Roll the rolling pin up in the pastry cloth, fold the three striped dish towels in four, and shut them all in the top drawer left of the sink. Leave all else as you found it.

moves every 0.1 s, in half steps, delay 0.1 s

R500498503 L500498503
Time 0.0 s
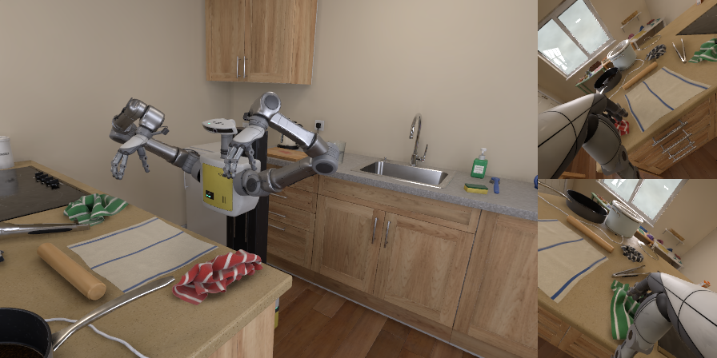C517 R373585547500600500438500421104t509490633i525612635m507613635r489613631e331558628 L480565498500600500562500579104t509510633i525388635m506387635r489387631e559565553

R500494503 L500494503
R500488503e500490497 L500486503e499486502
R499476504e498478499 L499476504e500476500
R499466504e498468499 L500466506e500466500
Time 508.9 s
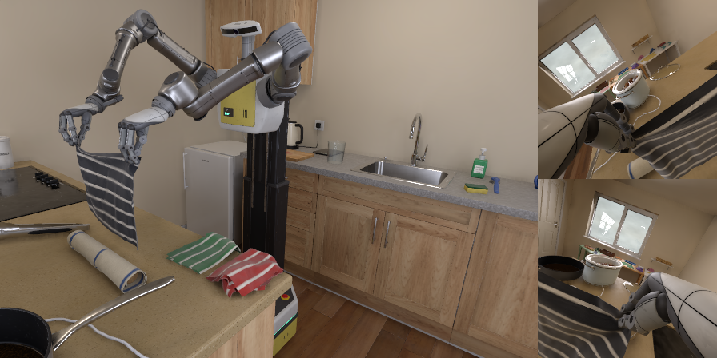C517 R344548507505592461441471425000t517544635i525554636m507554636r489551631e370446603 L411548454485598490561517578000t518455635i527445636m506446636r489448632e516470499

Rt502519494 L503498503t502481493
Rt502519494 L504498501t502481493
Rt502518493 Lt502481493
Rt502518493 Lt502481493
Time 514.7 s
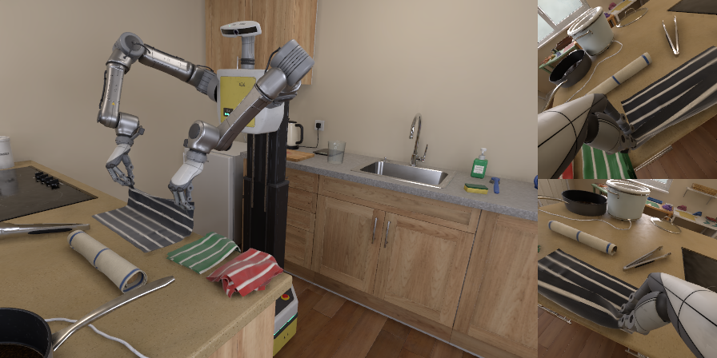C517 R370593541538592502440527424000t517544635i525554636m507554636r489551631e355467605 L438593489512596524560474576000t518455635i527445636m506446636r489448632e518482497

Rt502518493e492512503 Lt502481493
Rt502518493e492512503 Lt502481493
Rt502518494 Lt502481493
R502500504t502518494 L499498502t502481493
R489502491503500500500t502519494 L483500486503500497500t502481493
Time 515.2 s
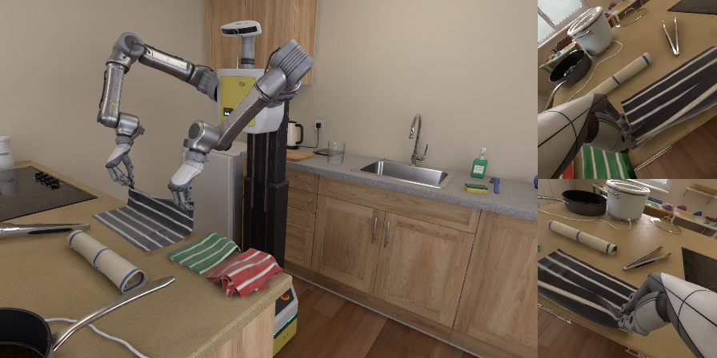C517 R370593541538592502440527424000t517544635i525554636m507554636r489551631e355467605 L437593489512596524560474576000t518455635i527445636m506446636r489448632e517482497

R476504476508502497500t502518493 L463502466507500495500t502481493e450510499
R464508471509502492500t502518493 L450504460509502492500t502481493e436516500
R460510470509502492500t502518493 L450508460509504492500t502481493e425510504
R462514470508502494500t502518493 L455514461507504492500t502481494
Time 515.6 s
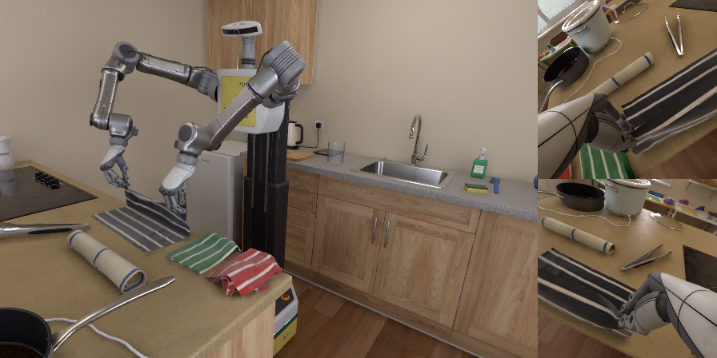C517 R366594537540591507441532426000t517544635i525554636m507554636r489551631e346478612 L432594483515595529559468574000t518455635i527445636m506446636r489448632e510483497

R468522470508504494500t502518494 L460522460505504494500t502481494
R471530470508504494500t502518494 L465530464505504494500t502482493
R471536470508504497500t502518494 L466536466507504492500t502482493
R471542472507504498500t502518493 L466542468505502494500t502482493
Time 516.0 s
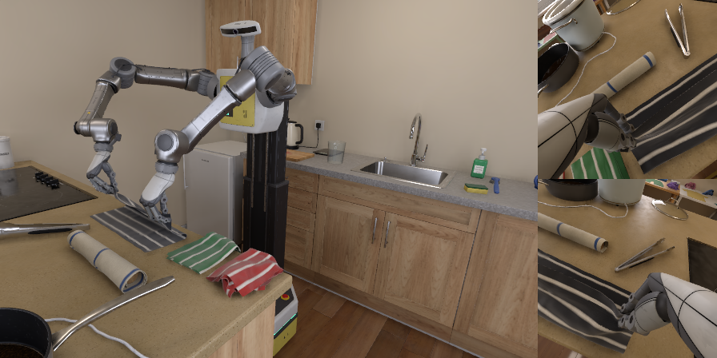C517 R358599530545588513441540430000t517544635i525554636m507554636r489551631e343493613 L422599474521592534560461570000t518454635i527444636m506446636r489448632e495488498

R474544475505502497500t502518493 L468544473504502495500t502482494
R477546478505500497500t502518493 L474548475504502495500t502482494
R480546480504500498500t502518494 L480550480504502495500t502482493
R489530488t502518494 L491534489t502482493
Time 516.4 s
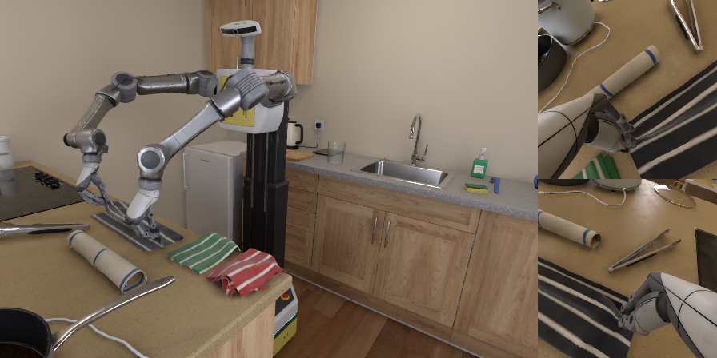C517 R351609524548586517442546433000t517544635i525554636m507554636r489551631e346508608 L415609467526589538559454566000t518454635i527444636m506446636r489448632e484503501

Rt502518494 L498512499t502482493
Rt502518493 Lt502482494
Rt502518493 Lt502482494
Rt502518493 Lt502482494
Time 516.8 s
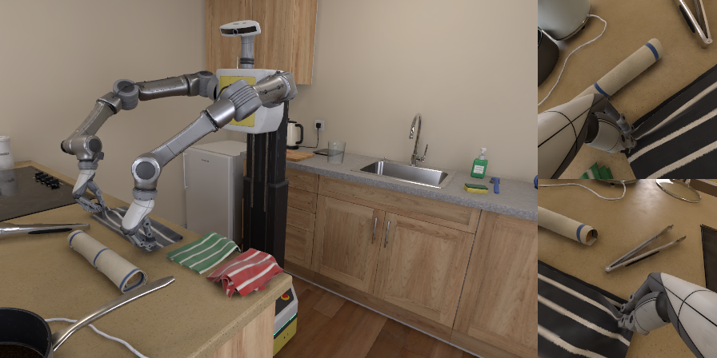C517 R350613523549586518442547434000t517544635i525554636m507554636r489551631e348513607 L413614466527588539559453566000t518454635i527445636m506446636r489448632e481510503

Rt502518494 Lt502482493
R501500498502500501500t502518494 Lt502482493
R501498498t502518494 Lt502482493
Rt502518493 Lt502482494
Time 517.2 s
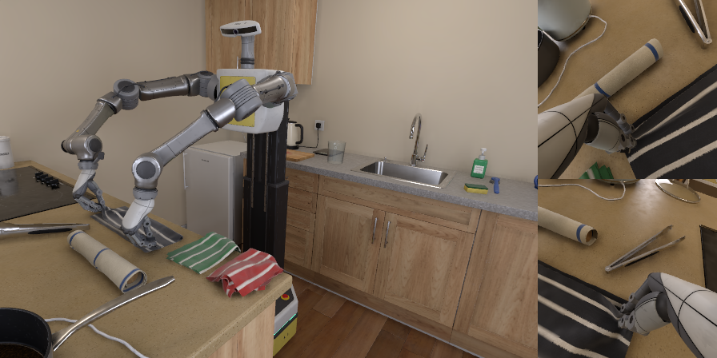C517 R350613522548586518441547434000t517544635i525554636m507554636r489551631e349513606 L413614466527588538559453566000t518454635i527444636m506446636r489448632e480510503

Rt502518493 Lt502482494
Rt502518493 Lt502482494
Rt502518494 Lt502482493
Rt502518494 Lt502482493
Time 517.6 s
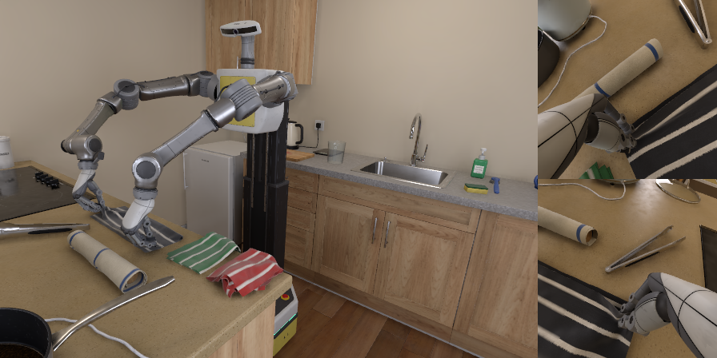C517 R350613522548586518441547434000t517544635i525554636m507554636r489551631e349513606 L413613466527588538559453566000t518454635i527444636m506446636r489448632e481510503

Rt502518494 Lt502482493
Rt502518493 Lt502482494
Rt501514495i498492497m499497498r500503500 Lt501486495i496509497m500503498r500498500
Rt500502498i500503500m499506500r500509500 Lt500499498i498498499m500494499r500492500
Rt498491499i499507499m499513500r500516501 Lt498511499i499493499m500488499r500488500
R502498501t498487500i500515501m500514500r500511500 Lt498514499i500487499m500486499r500484501
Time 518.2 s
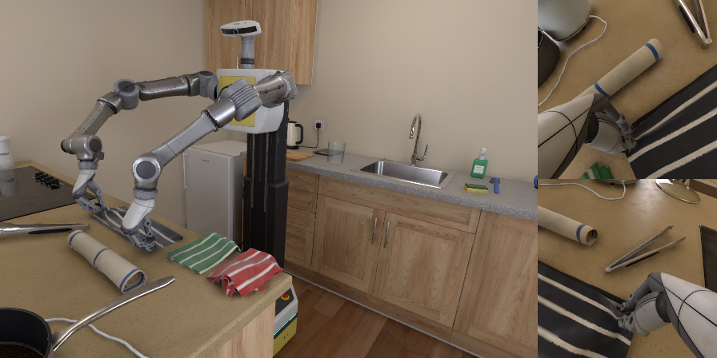C517 R350613522548586518441547434000t517544634i526557636m507557635r489557631e349513606 L413614466527588538559453566000t517456635i525443636m506443635r489443632e481510503

Rt498487500i499515499m500510500r500509500 Lt498514499i499484499m500489500r500489500
Rt499494500i500508500m500504500 Lt499506500i499491500m500495501
Rt500499500i500501499 Li500498500
Li500502500
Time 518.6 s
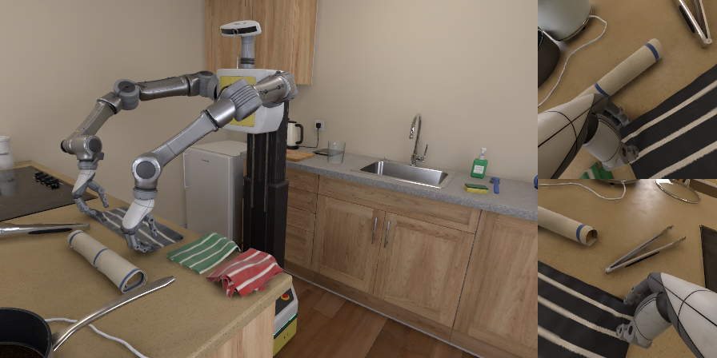C517 R350613522548586518441547434023t515531634i525570635m506570635r489569631e349513606 L413614466527588538559453566023t515469634i525430636m507430636r489430632e481510503

Ri500499500 Lt500499500
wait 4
R503496505 L505496504
hold
hold
L503496503
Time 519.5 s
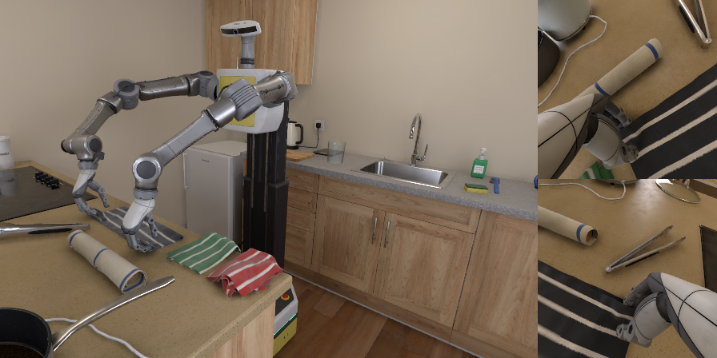C517 R350613522548586518441547434022t515532635i525570635m506570635r489570631e349513606 L414613466527588538559453566022t515468634i525431636m507430636r489430632e481509502

hold
hold
R486492507495500503500 L508490488496500505500
R472484511489500509500 L514484475489500509500e514492493
R468478515487500512500 L519480474485498511500e523476491
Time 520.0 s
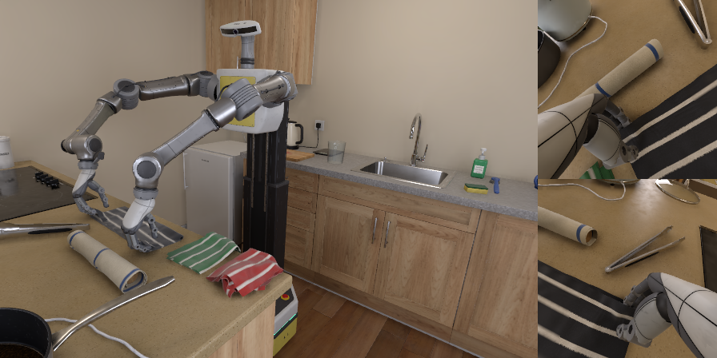C517 R349612523547586517441546433022t515532635i525569635m506570635r489570631e348513607 L414613465526589537560455566022t515468634i525431636m507430636r489430632e482509502

R476476519487500512500 L521478481487500512500e526472491
R482472521488500514500 L523472486487500512500e532468491
R486466519488498514500 L523468488487500512500
R488460516490498515500 L521464491487500512500
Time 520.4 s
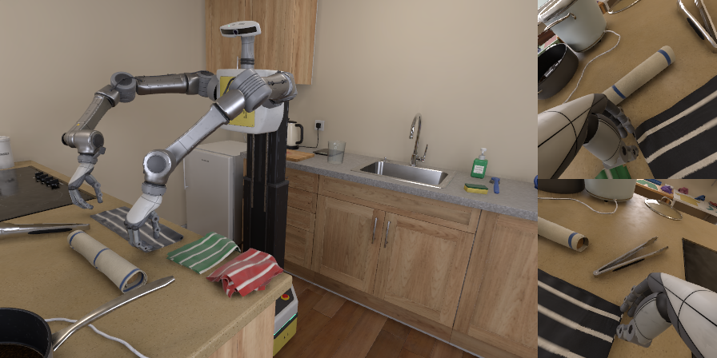C517 R342608525539592509437533430022t515532635i525569635m506570635r489570631e343504612 L417609459518594528563467570022t515468634i525431636m507430636r489430632e489501499

R491462516491500513500e500446503 L518464494488500511500
R498474511493500508500e503470497 L514476499
Re503494497 L506492502497500503500
R500498503
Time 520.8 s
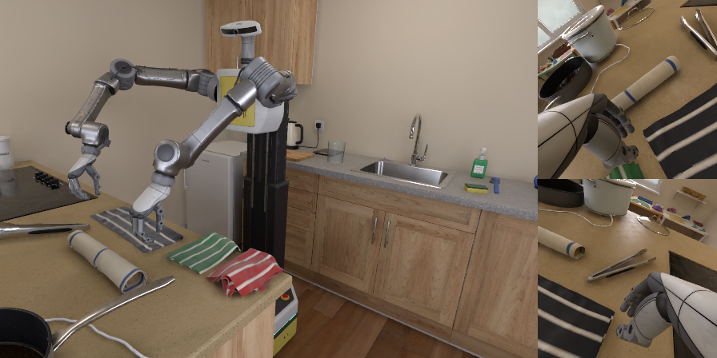C517 R340601528530595502435522427022t515532635i525569635m506570635r489570631e343492614 L420602457511597521565477573022t515468634i525431636m507430636r489430632e496494497

hold
L502498504
hold
hold
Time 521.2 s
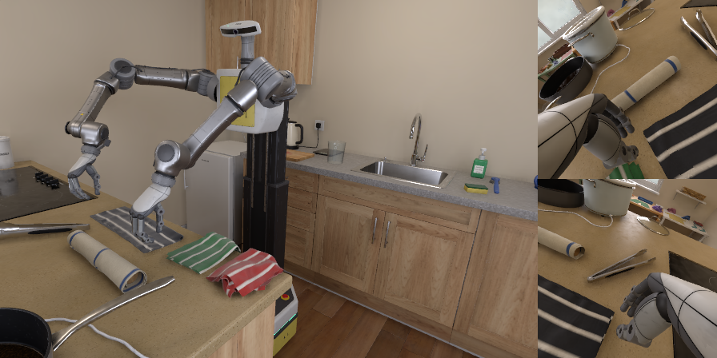C517 R340601528530595503435523427022t515532635i525569635m506570635r489570631e343492613 L420603456511597520565478573022t515468634i525431636m507430636r489430632e496494497

L503496505
hold
hold
hold
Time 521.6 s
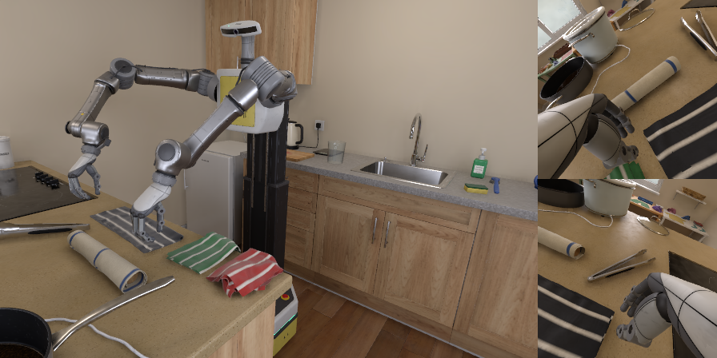C517 R340601528530595503435523427022t515532635i525569635m506570635r489570631e343492613 L421602457511597520565478573022t515468634i525431636m507430636r489430632e496493497

R503486518500498503500 L494490519497512503500t499503500i500497500m500497500r500496500
R505474534499496504500e490478521 L487480534495526503500t499507500i500493500m500494500r500493500
R504466541498496506500e485474532 L483474541493530505500t498509500i500490500m500491500r500490500
R503468542498496506500e484480534 L483476541493530505500t498510500i500489500m500490500r500490500
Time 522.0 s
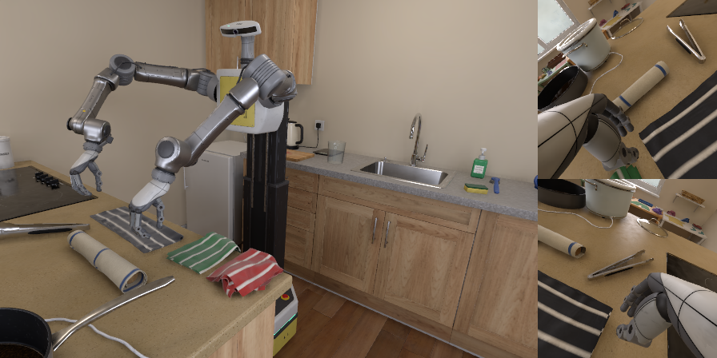C517 R340598532528596502436521426022t515532635i525569635m506570635r489570631e342488615 L418600460512598516574481565031t515473634i525426636m507426636r489425632e498492497

R506468539497496503500e485482532 L482478540495532506500t498510500i500489500m500489500r500490500
R506472539497496503500e484486537 L480484538495532506500t498511500i500489500m500489500r500490500
R503472539499496504500e484488539 L480488538493532505500t498511500i500490500m500489500r500489500
R504472541499496504500e487484536 L482490540493530505500t498510500i500491500m500490500r500490500
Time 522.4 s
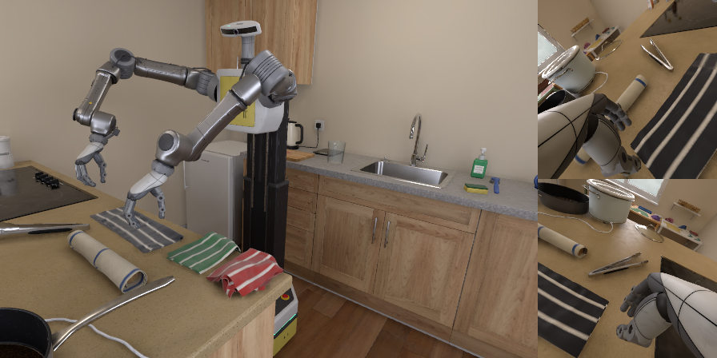C517 R340592540525597500437516424022t515532635i525569635m506570635r489570631e339481623 L414596468511599509587487547059t513486634i525411636m507411636r489411632e499489497

R506474542499496504500e491480532 L483492541495530506500i500494500
R506474542499496504500e490484536 L483494538496532507500m500497499
R506476542500498503500e487496539 L480498538498532506500t500501499
R503478539500500503500e489494538 L479500540499532504500e457486510
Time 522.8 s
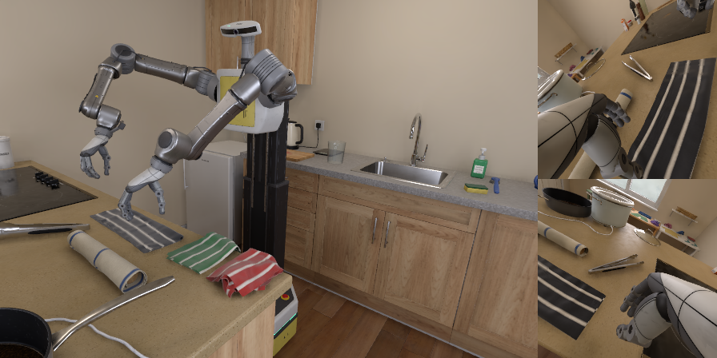C517 R341586549522598500439513422022t515532635i525569635m506570635r489570631e337476632 L409594475508600502596492525074t511494634i525404636m507403635r489403632e499489497

R503480539500500503500 L477500541502532504500e449482514
R503480539500500503500 L479502540502532504500e451488513
R504480538500500503500 L479502540499530504500e475512505
R504480541500500503500 L478502544499532504500e502544494
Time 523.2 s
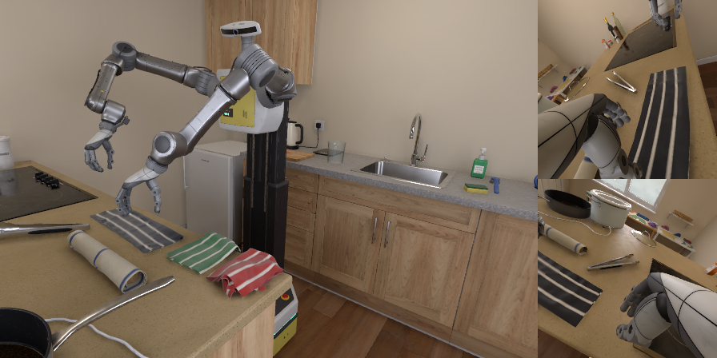C517 R341582557519598499439511422022t515532635i525569635m506570635r489570631e335472640 L404595482505600501600495502074t511494634i525404636m507403635r489403632e492485499

R506480542 L480504541500532503500
R507478541500500503500 L480502538500532503500
R506480542 L480502535500532503500
R505478546500498503500 L480504535502532504500
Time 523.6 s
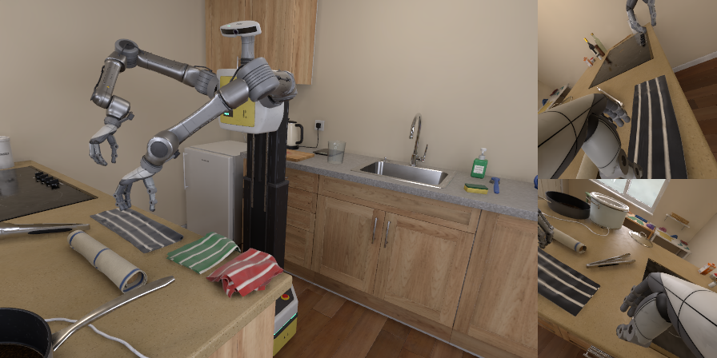C517 R341578565517598498438510422022t515532635i525569635m506570635r489570631e335469649 L399596491502600500598498478075t511494634i525404636m507403635r489403632e493494498

R504476551500498503500 L480506533500532506500
R507474556500500503500 L480508533500532506500
R508472567500500503500 L480514533500532503500
R510468574499500504500e504500588 L477524533500532500500
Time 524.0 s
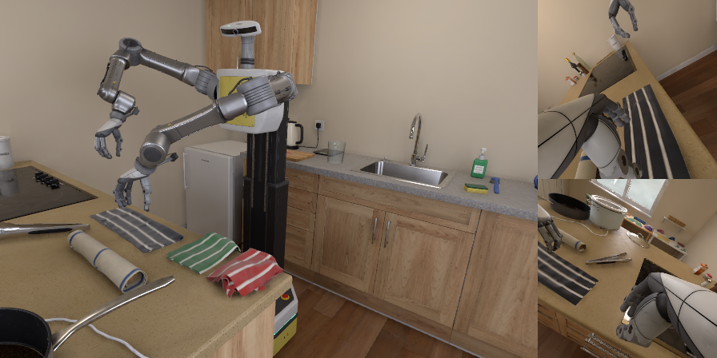C517 R341573576515599498438508422022t515532635i525569635m506570635r489570631e335466661 L394598498499600500589501455075t511494634i525404636m507403635r489403632e493506498

R509470572500500506500e505506586 L479532527500532500500
R509476560e508502565 L486540522500532500500
R507486532502498501500 L494554513502522501500
R505494510 L499562504502510501500
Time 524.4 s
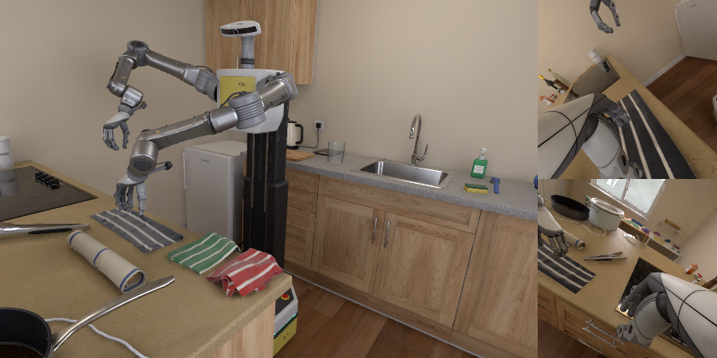C517 R342567590512599497438505422022t515532635i525569635m506570635r489570631e336465680 L389606503499600501576501436075t511494634i525404636m507403635r489403632e485517502

R504498498502500501500 L504542498
hold
L504498501
R505498504 L503496503
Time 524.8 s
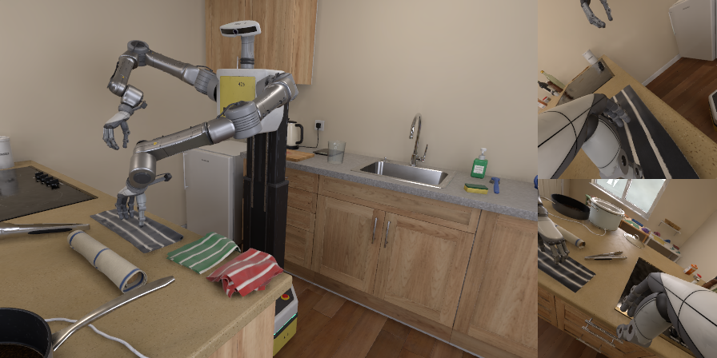C517 R342567590511599498438505421022t515532635i525569635m506570635r489570631e337465681 L389613503499600502575502434075t511494634i525404636m507403635r489403632e482525505

L503498503
L502504501e488502505
L503510500
L503510500
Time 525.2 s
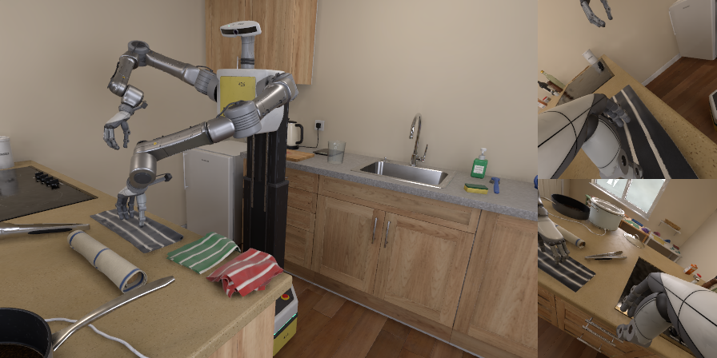C517 R343567591511599498438505421022t515532635i525569635m506570635r489570631e337465682 L389614503499600501575502434075t511494634i525404636m507403635r489403632e482525505

L504510501
L504506501
hold
hold
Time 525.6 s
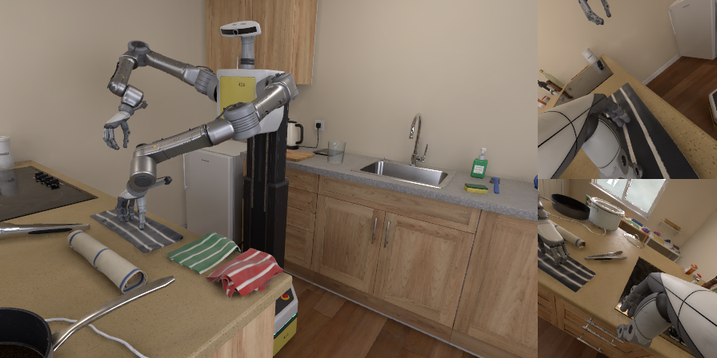C517 R342567591511599498438505421022t515532635i525569635m506570635r489570631e337466682 L389616503499600501575501434075t511494634i525404636m507403635r489403632e481526506

hold
hold
L503498500
L501500498
L503500500
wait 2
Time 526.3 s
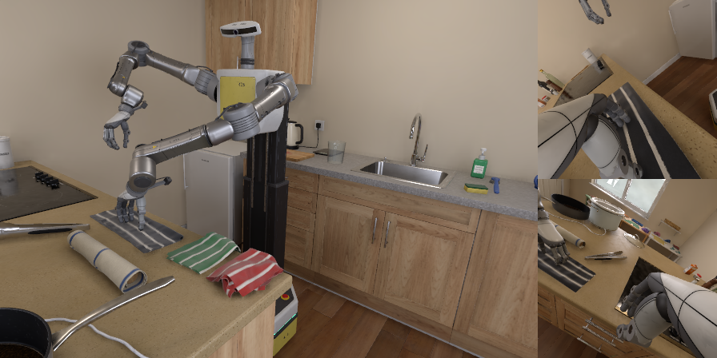C517 R342567591511599498438505421022t515532635i525569635m506570635r489570631e337466682 L389617503499600501575501434075t511494634i525404636m507403635r489403632e481527506

Lt500497501m500502501r500501500
L506498500t501493501i500504500m500505501r500504500
Lt502490500i500507500m500509500r500508500
L504500501t502490500i500510500m500511500r500510500
Lt502491500i500511500m500511500r500511500
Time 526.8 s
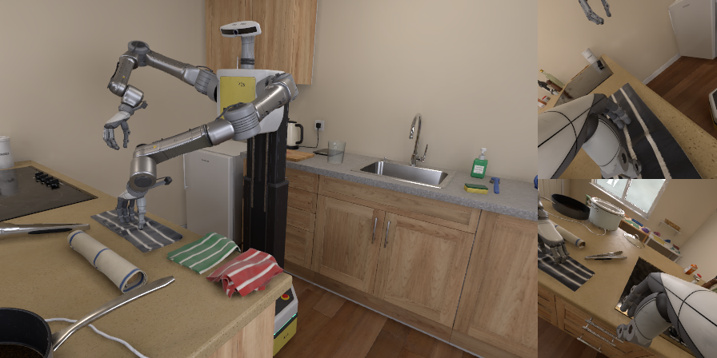C517 R342567591511599498438505421022t515532635i525569635m506570635r489570631e337466682 L389616502499600501575501434061t512487634i525409636m507410636r489409632e481527506

Lt502490500i500511500m500511500r500511500
Lt502491500i500511500m500511500r500511500
Lt502491500i500511500m500511500r500510500
Lt502490500i500511500m500511500r500510500
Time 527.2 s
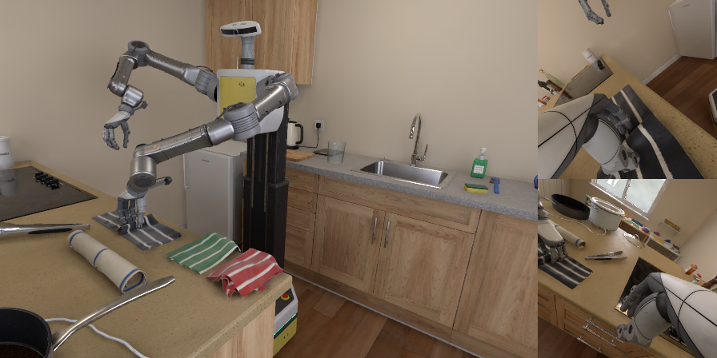C517 R342567591511599498438505421022t515532635i525569635m506570635r489570631e337466682 L389616503499600501575501434037t514477634i525423636m507424636r489424632e481527506

Lt502490500i500506500m500506500r500506500
Lt500499499i500503499m500501499r500506500
Lt500495499i500506499m500503499r500507500
Lt501490497i499509498m500505499r500507500
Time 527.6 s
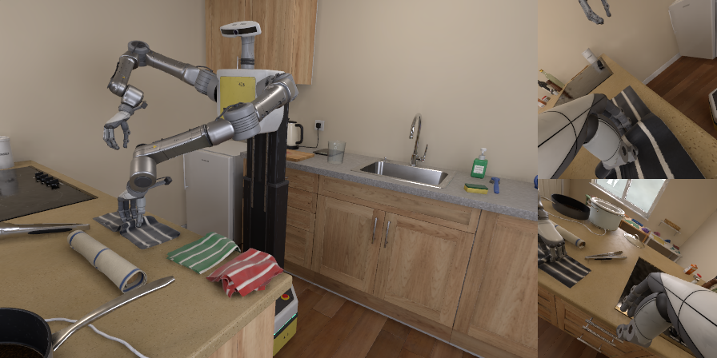C517 R342567591511599498438505421022t515532635i525569635m506570635r489570631e337466682 L389616503499600501575501434021t515469634i525432635m507431635r489433632e481527506

Lt501487497i499509498m500506499
Lt500490497i499506498m500504499r500503499
Lt500494498i500504499m500503499
Lt499496499i500503499m500503499r500502500
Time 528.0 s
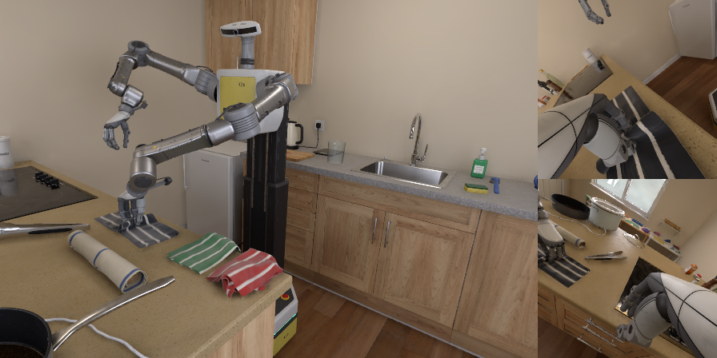C517 R342567591511599498438505421022t515532635i525569635m506570635r489570631e337466682 L389617503499600501575501434003t517458631i524441633m507437634r489440631e481527506

Lt499496499i500503499r500502500
Lt499495499i500503499m500503500
Lt500495499i499504499r500502500
Lt500495499
Lt500494498i499505499m500503499r500502500
Lt500494498
Lt500493498
Lt500493498i500505498m499503499r500501500
Lt500493498i500506498
Lt500493498r500501500
Lt500492497m500503499
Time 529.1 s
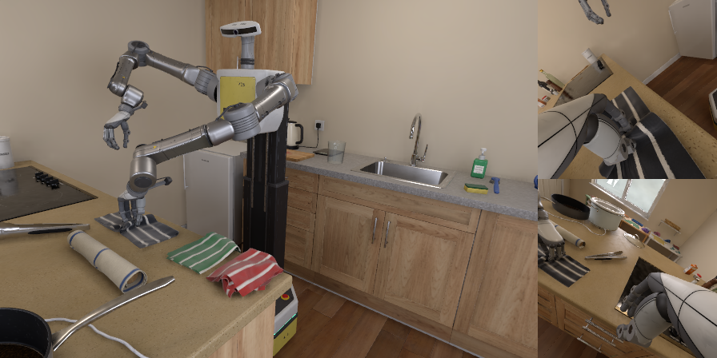C517 R342567591511599498438505421022t515532635i525569635m506570635r489570631e337466682 L389617503499600501575501434001t517458632i525442634m506440634r489444631e481527506

Lt500492497r500501500
Lt500492497
Lt500492498
Lt500492498
Lt500492497m500503499
Lt500492497i498506498m500504499r500501500
Lt500492497
Lt500491497
Lt500491497i499507498
Lt500491497
Lt500491497
L503496500t500490497m500504499r500501500
L503478500t500490497
L503458500t501490497
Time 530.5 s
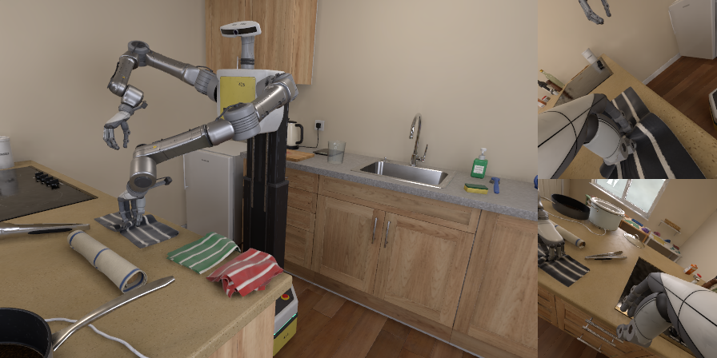C517 R342567591511599498438505421022t515532635i525569635m506570635r489570631e337466682 L389616503499600501575501434000t517459633i524443635m506442635r489446632e481527506

L503448503t501489496i499507497r500501500
L503446503t501489496m500504498e502466491
L502446501t501489496
L502446501t501489497
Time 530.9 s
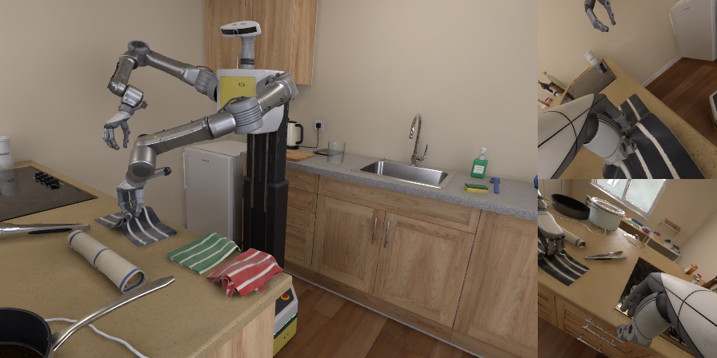C517 R343567591511599498438505421022t515532635i525569635m506570635r489570631e337466682 L389607503499600501575501434000t517459633i524443635m507442635r489447632e484520503

L504448501t501489497
L506448500t501489497
L504448501t501489496i499508497e501468496
L503446503t501489496r500501500
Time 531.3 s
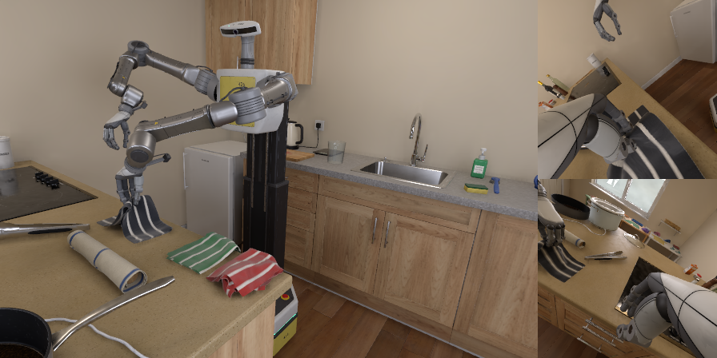C517 R342567591511599498438505421022t515532635i525569635m506570635r489570631e337465682 L389596503499600501575501434000t517458633i524442635m507442635r489447632e486513501

L502446501t501489496m499505498
L503448500t501489496
L503448500t501489496
L504448501t501489496
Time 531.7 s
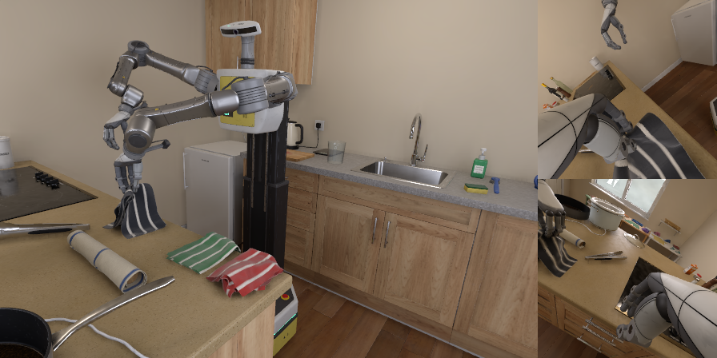C517 R342567591511599498438505421022t515532635i525569635m506570635r489570631e337465682 L389585502499600501575501434000t517458633i525442635m506442635r489447632e488506500

L504446501500496500500t501489496e501468498
L504448501500492500500t501489496e501462498
L507448504500490500500t501489496
L511448502498486499500t501489496
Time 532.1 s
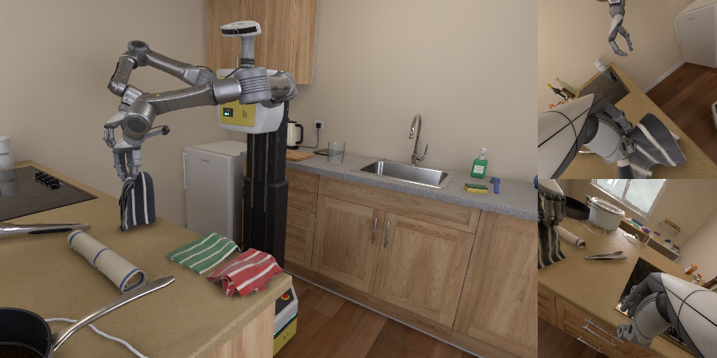C517 R342567590511599498438505421022t515532635i525569635m506570635r489570631e337466682 L389574503499600501577501436000t517458633i525442635m506442635r489448632e489498499

L513446503498486499500t501489496
L513452503500486500500t501489496
L510470501t501489496
Lt501489496
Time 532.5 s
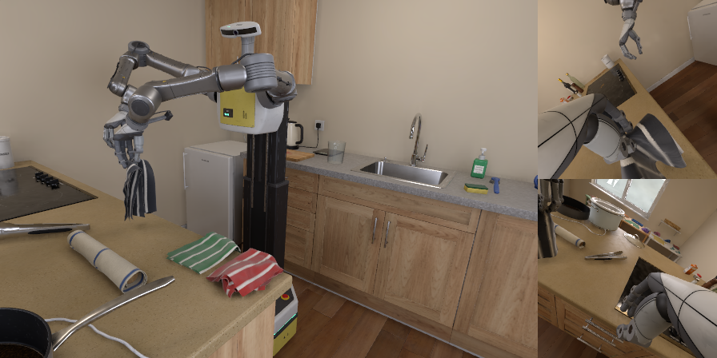C517 R342567591511599498438505421022t515532635i525569635m506570635r489570631e337466682 L391563503500600500583500444000t517459633i525442635m506442635r489448632e494489498

Lt501489496
Lt501489496
Lt501489496
Lt501489496
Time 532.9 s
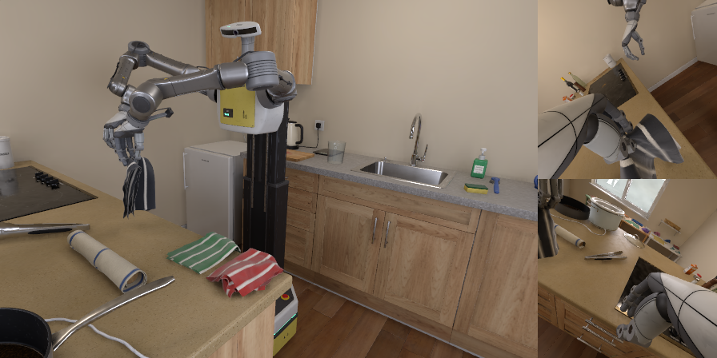C517 R342567590511599498438505421022t515532635i525569635m506570635r489570631e337466682 L391562503500600500584501445000t517459633i525442635m506442635r489448632e495488498

Lt501489496
Lt501489496
Lt501489496
Lt501489496
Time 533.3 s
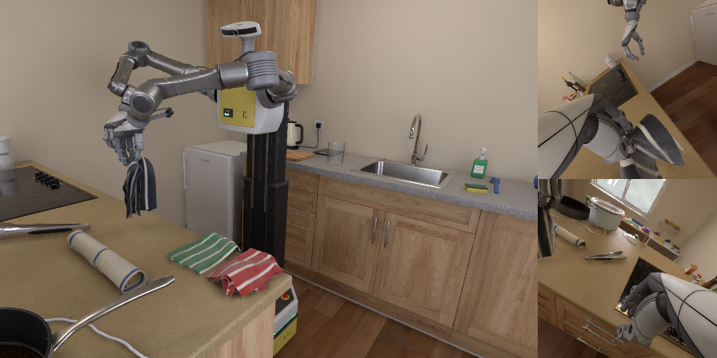C517 R343567591511599498438505421022t515532635i525569635m506570635r489570631e337466682 L391562503500600500583501445000t517459633i525442635m506442635r489448632e495488498

Lt501489496
Lt501489496
Lt501489496
Lt501489496
